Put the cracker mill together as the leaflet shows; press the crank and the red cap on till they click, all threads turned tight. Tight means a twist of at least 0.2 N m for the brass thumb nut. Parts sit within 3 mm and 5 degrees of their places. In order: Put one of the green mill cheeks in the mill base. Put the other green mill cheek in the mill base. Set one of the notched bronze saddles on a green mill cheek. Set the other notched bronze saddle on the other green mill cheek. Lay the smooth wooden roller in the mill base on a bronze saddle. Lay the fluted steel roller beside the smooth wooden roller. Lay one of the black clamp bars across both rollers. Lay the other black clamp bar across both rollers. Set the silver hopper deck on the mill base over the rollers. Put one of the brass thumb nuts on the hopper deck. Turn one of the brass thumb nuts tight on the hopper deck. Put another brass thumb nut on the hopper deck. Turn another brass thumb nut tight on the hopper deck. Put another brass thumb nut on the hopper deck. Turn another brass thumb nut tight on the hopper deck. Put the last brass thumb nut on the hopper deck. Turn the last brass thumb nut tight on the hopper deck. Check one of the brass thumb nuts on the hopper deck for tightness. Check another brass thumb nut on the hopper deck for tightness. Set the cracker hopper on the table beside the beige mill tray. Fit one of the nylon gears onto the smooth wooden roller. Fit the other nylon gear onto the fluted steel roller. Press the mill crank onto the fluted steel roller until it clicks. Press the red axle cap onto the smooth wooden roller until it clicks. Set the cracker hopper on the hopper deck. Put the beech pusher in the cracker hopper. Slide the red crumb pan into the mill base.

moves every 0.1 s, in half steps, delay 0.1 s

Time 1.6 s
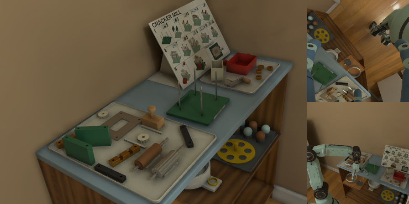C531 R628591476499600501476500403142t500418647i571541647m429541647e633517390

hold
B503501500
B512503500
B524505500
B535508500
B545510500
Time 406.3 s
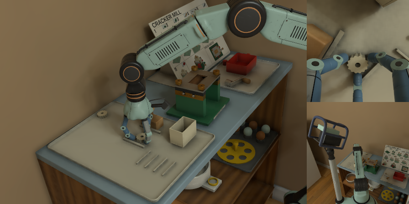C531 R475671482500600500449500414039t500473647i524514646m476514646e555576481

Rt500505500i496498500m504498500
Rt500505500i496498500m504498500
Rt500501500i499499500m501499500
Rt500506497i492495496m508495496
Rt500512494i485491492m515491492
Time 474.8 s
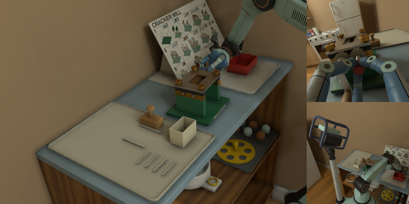C531 R539650553446502416441570540014t500490645i511506645m481511646e595583556

R504502499t500511494i484493491m519490490
Rt500512494i483492490m520489490
R502500502t500508496i488495493m515493493
R504498503i488496494
hold
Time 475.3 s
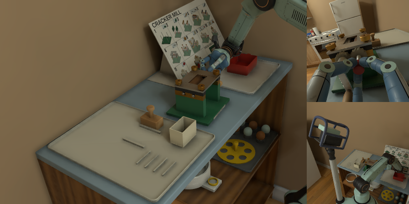C531 R539651553446502416441570540013t500490645i510506645m481511646e595583556

R500498500
hold
R498500498
R498500498
R498500498
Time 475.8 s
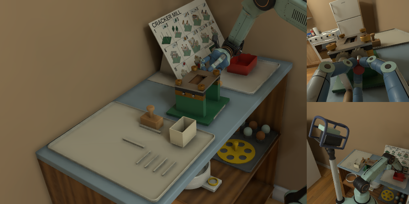C531 R540650553446502416441570540014t500490645i511506645m481511646e595583556

R498500498
R498500498
hold
Ri487495493m515492493
R500500500t500510495i485494492m517491492
R502498500t500511494i483493490m519490490
Rt500510495i485494491m518491491
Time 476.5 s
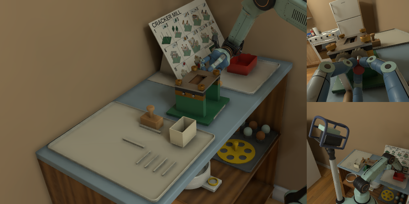C531 R540650553446502416441570540013t500490645i510506645m481511646e595582556

R502498502t500507496i488496493m515492493
R499498504
hold
R498498500i488496494
hold
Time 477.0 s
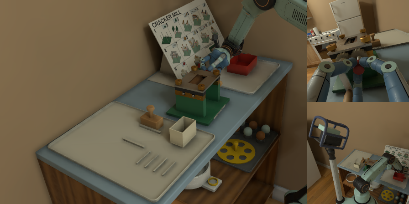C531 R540650553446502416441570540014t500490645i510506645m481511646e596582556

R498500498
hold
R500500498
R498500498
R498500498
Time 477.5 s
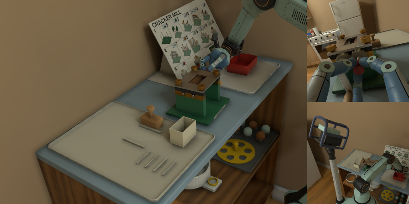C531 R539650553446502416441570540014t500490645i511506645m481511646e595582555

R498500498
Rt500509496i486495493m517492492
R500500500t500510495i484493491m519491491
R500500502t500512494i483492490m520490490
Rt500510495i485494492m518491491
R497500504t500507496i488496494m515492493
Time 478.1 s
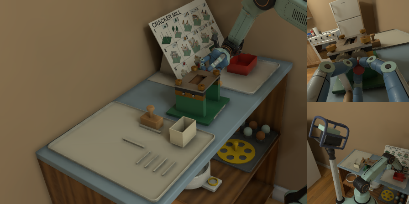C531 R539650553446502416441570540013t500490645i510506645m481511646e595582555

R497500506
hold
R500502498m515493493
hold
R498500498
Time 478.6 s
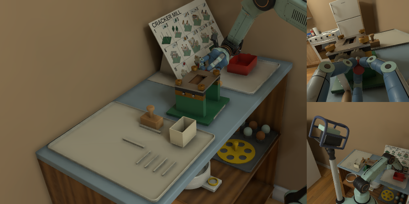C531 R539650554446502416440570540014t500490645i511506645m481511646e595583556

hold
R498500498
hold
R498500498t500508496i487495493m516492492
R501498496t500507497i488496494m515492493
R500500500t500508496i487495493m516492492
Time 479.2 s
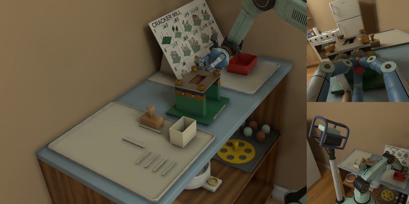C531 R539650553446502416441570540014t500490645i511506645m481511646e595582555

R500502502t500509495i485494491m518491491
Rt500508496i486495493m516492493
R502504502t500507497i488496494m515493494
Rm515492493
R500502502
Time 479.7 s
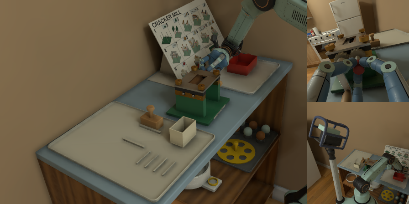C531 R539650554446502416440570540014t500490645i511506645m481511646e595583556

hold
R498500498
hold
R498500498
hold
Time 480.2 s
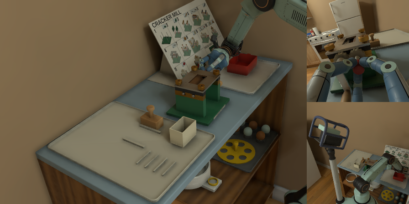C531 R539650553446502416441570540014t500490646i510506645m481511646e595583556

R498500498
R499500496
R501500496t500508496i487496493m516492492
R500498498t500510495i485495492m518491491
R502500500t500511494i483493490m520490490
R502502500t500511494m521490489
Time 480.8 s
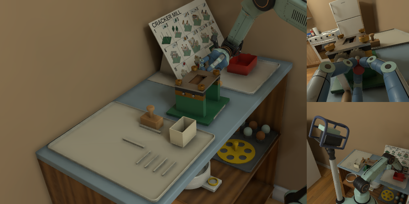C531 R539650553446502416441570540013t500490645i510506645m481511646e595583556

Rt500507496i487496493m516492492
R504504503i488496494m515493493
hold
R500500500
hold
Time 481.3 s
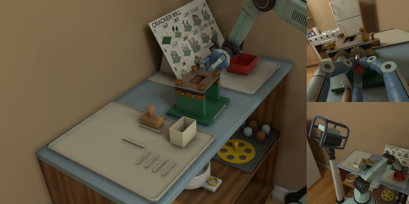C531 R539651554446502416441570540014t500490645i510506645m481512646e595584556

R498500498
hold
R498500498
hold
R498500498
hold
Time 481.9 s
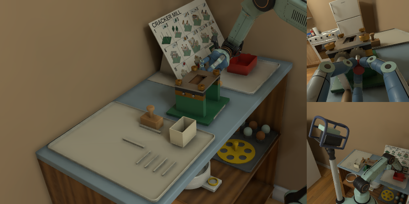C531 R539651553446502416441570540014t500490645i510506645m481512646e595583556

R498498498i487495493m516492492
R500498498t500509496i485494492m518491491
R502500498t500510494i483493490m520490489
R504500499t500511494i482493489m521489489
R502500500t500507496i487496493m516492492
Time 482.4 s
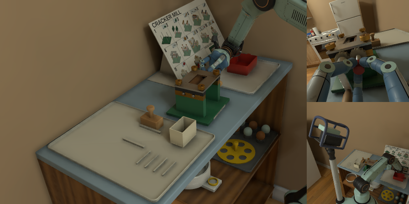C531 R539651553446502416441570540013t500490645i510506645m481511646e595583556

R504498503t500506497i488496494m515492493
hold
hold
hold
R498500498
hold
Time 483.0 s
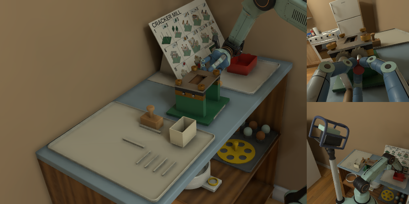C531 R540651553446502416441570540014t500490645i510506645m481511646e595583556

R498500498
R498500498
hold
R498500498
hold
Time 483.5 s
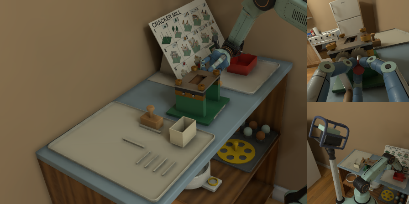C531 R540651553446502416441570540014t500490645i510506645m481511646e595583556

Rt500508496i487495493m517493492
Rt500509496i485494492m518492491
R500498500t500511494i483493490m520490489
R502498500i482493490m521489489
R502498500t500509495i485494491m518491490
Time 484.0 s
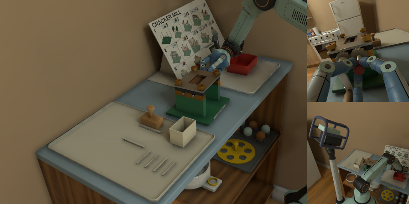C531 R540650553446502416441570540013t500490645i510506645m481511646e595582556

R504496503t500506497i488496494m515493493
hold
R500498500
hold
R498500498
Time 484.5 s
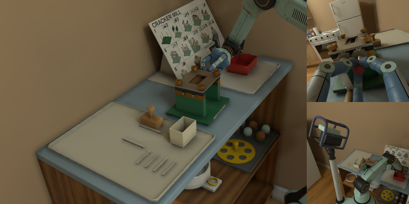C531 R540650553446502416441570540014t500490645i511506646m481512646e596582556

hold
R498500498
hold
R498500498
hold
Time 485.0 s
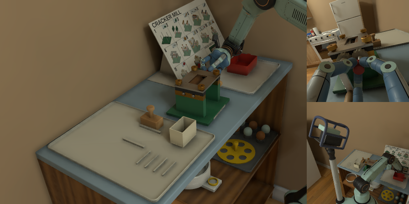C531 R540650553446502416441570540014t500490645i511506645m481512646e596582555

R498502498t500508496i486496493m516492492
R498502500t500509495i484495491m518490491
R500500502t500511495i483494490m520489490
R500498502t500509495i484495491m518491490
R500496502t500507497i488497494m515493493
R502496502
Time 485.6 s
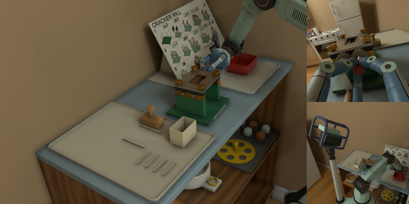C531 R540650553446502416441570540013t500490645i510506645m481511646e595582555

R502498502
hold
R498500500
hold
R498500498
hold
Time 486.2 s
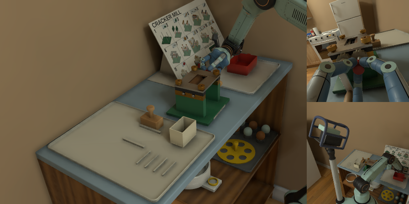C531 R540649553446502416441570540014t500490646i510506645m481511646e596582555

R498500498
R498500498
R498500498
Ri488496494
Rt500508495i486495492m517491491
R498500502t500510494i484494491m519490490
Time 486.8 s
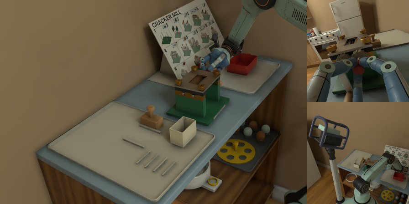C531 R539649553446502416441570540014t500490646i510506645m481511646e595582555

Rt500511494i482493490m521489489
R499500504t500507497i487496494m516493493
R499500506i488496494
R500502502
hold
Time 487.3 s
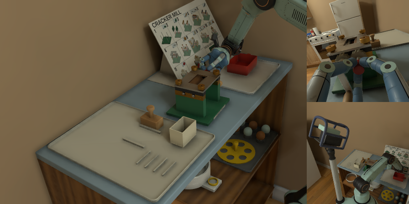C531 R539649554446502416440570540014t500490646i510506646m481511646e595583556

R498500498
hold
R498500498
hold
R498500498
